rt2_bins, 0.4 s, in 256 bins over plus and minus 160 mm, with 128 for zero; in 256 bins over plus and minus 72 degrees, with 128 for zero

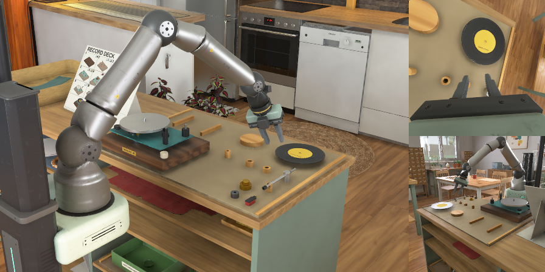R 669 -194 119, 39 -17 -91, 33 -89 31, 38. Base. Camera -681 -1052 784, 70 60 -38, 66 -75 1

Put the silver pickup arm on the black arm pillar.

0 102 74 103 143 159 99 167 128 128 128
